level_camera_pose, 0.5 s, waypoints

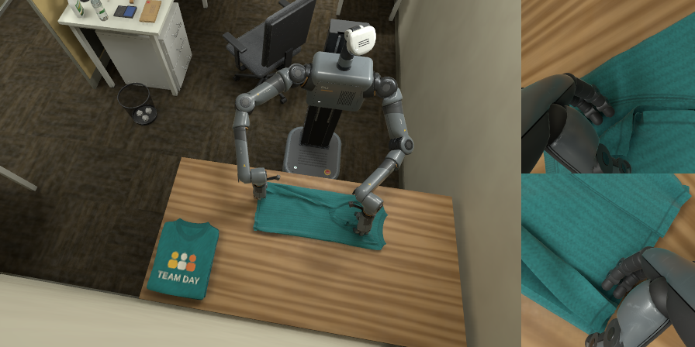R 15 1517 611, 11 79 60, -13 61 -78, 57, tips 17 10 123, 27 84 125, 6 84 125, -16 84 121. L 481 1514 419, -1 93 38, -2 -38 93, 57, tips 17 -10 124, 27 -83 125, 6 -84 125, -16 -83 121. Base. Camera 1557, 0 91 41, 100 0 0
R504879403511579560487561422057t500500500i500500500m500500500r500500500 L620878355499593538498462593057t500500500i500500500m500500500r500500500 B500500500

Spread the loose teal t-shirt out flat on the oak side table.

R504878402508588547485547413058i500501500r500501500 L620877355499597524497475597057i500499500
